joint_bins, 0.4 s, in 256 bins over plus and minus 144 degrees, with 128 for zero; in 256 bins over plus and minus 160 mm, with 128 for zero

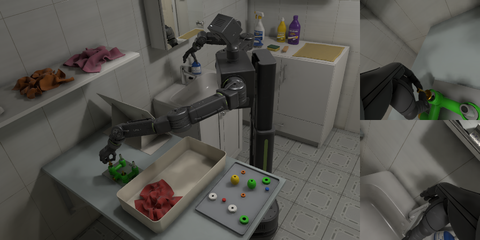R joints 92 131 -82 127 -100 64 -155, 273 -537 206, 0 0 -100, 90 -43 0, 81, tips 13 -10 103, 18 89 104, 3 90 105, -11 90 102, -24 88 86. L joints 88 34 -104 50 76 -46 39, 720 322 85, 0 0 -100, -98 -22 0, 0, tips 16 -29 90, 16 -46 91, 6 -37 56, -9 -35 49, -18 -34 45. Torso joints 741. Base. Camera 257 1432 1038, 6 -83 -55, -99 0 -11

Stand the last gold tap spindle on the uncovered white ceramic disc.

128 128 128 128 128 128 128 255 128 128 128 128 128 128 128 128 128 128 128 128 128 128 128 128 128 128 128 128 128 128 1 128 128 128 128 128 128 128 128 128 128 128 128 128 128 128 128 128 128 128
